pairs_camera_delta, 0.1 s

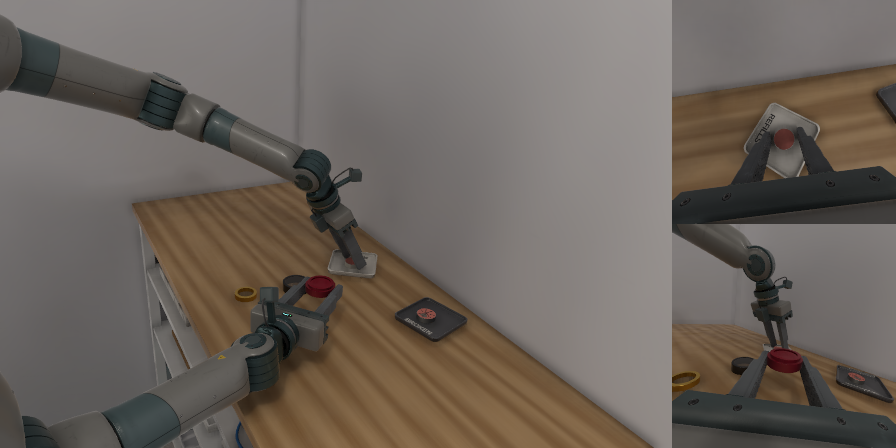R -28 126 1050, 37 -33 87, 93 20 -32, 56. L 41 78 1261, 36 73 58, 49 38 -78, 48. Base. Camera 1433, 5 -91 -41

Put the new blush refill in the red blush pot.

R: position x=+0 y=+0 z=+0 grip=-10 | L: position x=+0 y=-1 z=+0 grip=-3 | base forward=+0 left=+0 turn_left=+0.0
